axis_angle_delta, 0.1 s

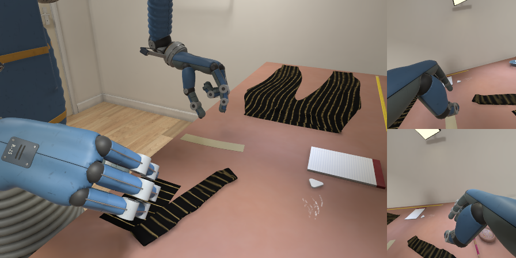R 659 -89 213, 20 69 -69, 98 -11 17, 47, tips 27 41 197, 37 111 199, 7 115 199, -22 117 194. L 607 376 157, 41 -27 -87, -91 -16 -38, 29, tips 27 -36 198, 27 -111 199, 11 -70 119, -18 -65 105. Camera 952 -403 521, -42 78 -46, 88 47 0

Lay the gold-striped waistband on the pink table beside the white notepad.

right position: -0.4 0.2 0.3; rotation: -0.28 -0.46 0.84 13.0; gripper: 5.8; thumb: -0.1 -0.8 0.1; index: 0.0 0.6 0.1; middle: 0.0 0.2 0.1; ring: 0.0 0.0 0.0
left position: 3.8 -6.2 -2.3; rotation: 0.70 -0.05 -0.71 12.3; gripper: 3.2; thumb: 0.0 0.2 0.0; index: -0.1 -0.4 0.0; middle: 0.0 0.0 0.1; ring: 0.0 0.0 0.2
